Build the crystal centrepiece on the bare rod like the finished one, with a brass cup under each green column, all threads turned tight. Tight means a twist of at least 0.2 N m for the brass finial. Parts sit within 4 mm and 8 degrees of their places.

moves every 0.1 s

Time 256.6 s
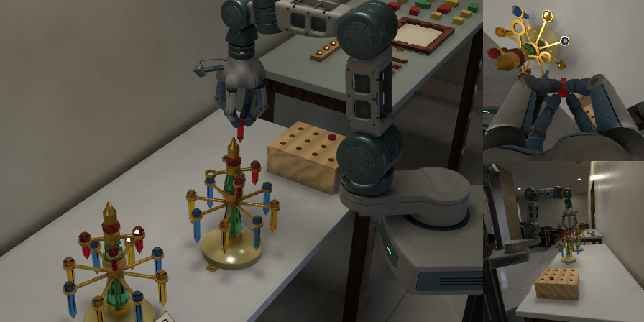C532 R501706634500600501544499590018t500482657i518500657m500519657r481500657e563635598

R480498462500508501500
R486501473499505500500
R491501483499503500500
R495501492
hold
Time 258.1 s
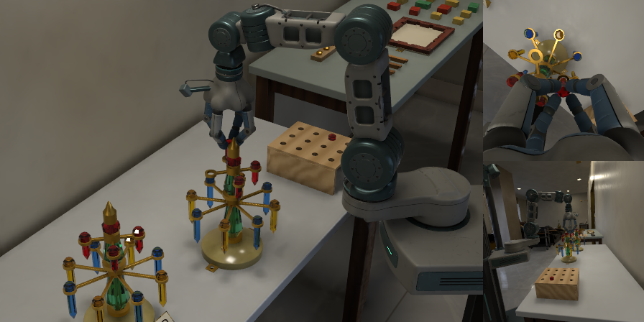C532 R496713623500600501550499586018t500482657i518500657m500519657r481500657e561636593

R500522500
R501519500
R501513500t500504498i494500497m500493496r506500497
R500506500t500501499i498500499m500498499r502500499
Rt500499500i501500500m500501500r499500500
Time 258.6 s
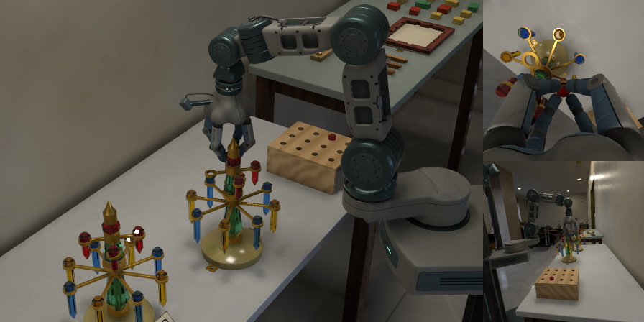C532 R496721623500600501550499586019t500481657i519500657m500519657r481500657e559636594

Rt500497500i503500500m500503500r497500500
Rt500495500i505500500m500505500r495500500
hold
Rt500497500i504500500
R500498501t500498500
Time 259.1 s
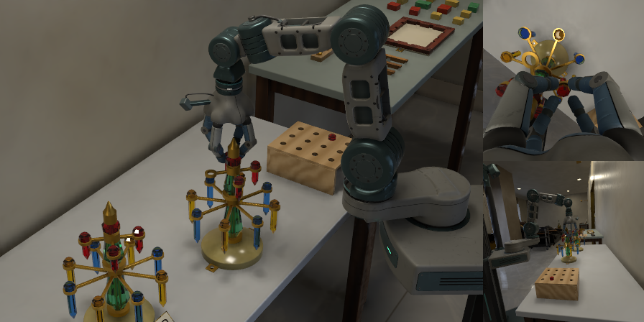C532 R496721623500600501550499586029t500476657i524500657m500524657r476500657e559636594

R500490500m500501500
R501481501
R502476508
R503477518500499500500
R507485532500495500500
